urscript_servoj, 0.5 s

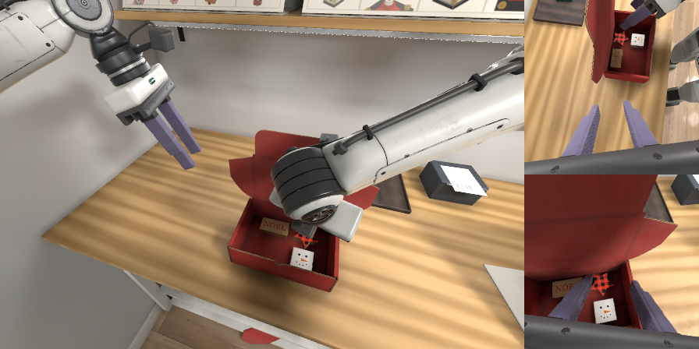R joints 117 17 -115 124 81 -86 137, 419 -120 121, 43 -29 -85, -56 -83 0, 69. L joints 95 40 -73 85 106 -96 -41, 509 153 229, 0 -34 -94, -100 0 0, 44. Torso joints 398. Base. Head 0 42. Camera 154 1 493, 74 0 -67, 0 -100 0
servoj([2.0447, 0.3025, -2.0036, 2.1568, 1.4211, -1.4953, 2.3978]) # right
rq_move(117) # right
servoj([1.6527, 0.7001, -1.2734, 1.4814, 1.8450, -1.6694, -0.7178]) # left
rq_move(168) # left
set_torso([0.398])
set_base([0.000, 0.000, 0.0000])
set_head([0.0002, 0.7324])

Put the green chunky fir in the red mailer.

servoj([2.1552, 0.9726, -2.0271, 2.3910, 1.5382, -1.4463, 1.8472]) # right
servoj([1.6524, 0.7012, -1.2735, 1.4832, 1.8444, -1.6688, -0.7174]) # left
set_head([0.0027, 0.7311])
